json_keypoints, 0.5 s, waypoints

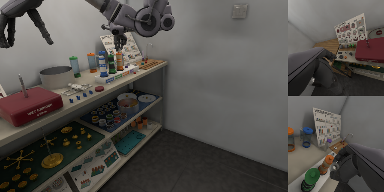R 265 -394 1028, 11 -8 -99, -46 -89 2, 24, tips 15 27 124, 22 66 125, 5 66 125, -12 42 56, -28 40 51. L 553 286 1184, 0 0 -100, -100 0 0, 96, tips 15 12 123, 26 -105 124, 5 -106 125, -16 -106 122, -40 -102 103. Base. Camera 301 899 1252, -15 -89 -42, -98 17 -3
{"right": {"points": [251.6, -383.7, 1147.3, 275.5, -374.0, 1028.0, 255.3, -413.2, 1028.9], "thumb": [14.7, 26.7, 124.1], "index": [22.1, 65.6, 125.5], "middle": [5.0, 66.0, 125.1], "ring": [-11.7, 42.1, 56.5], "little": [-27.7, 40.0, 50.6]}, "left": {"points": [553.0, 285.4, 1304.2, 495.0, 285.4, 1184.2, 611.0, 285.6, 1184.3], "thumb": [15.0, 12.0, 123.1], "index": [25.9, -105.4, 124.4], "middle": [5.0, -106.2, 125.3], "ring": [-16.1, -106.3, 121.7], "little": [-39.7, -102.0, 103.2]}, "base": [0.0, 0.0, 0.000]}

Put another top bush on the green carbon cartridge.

{"right": {"points": [309.1, -378.2, 1139.7, 327.6, -369.6, 1020.5, 316.5, -397.0, 1020.5], "thumb": [15.8, 38.0, 121.3], "index": [21.1, 59.7, 124.1], "middle": [5.0, 60.0, 123.1], "ring": [-11.6, 42.1, 56.4], "little": [-27.5, 40.1, 50.5]}, "left": {"points": [552.6, 286.1, 1304.5, 494.5, 285.9, 1184.6, 610.5, 286.0, 1184.5]}, "base": [0.0, -0.2, 0.000]}
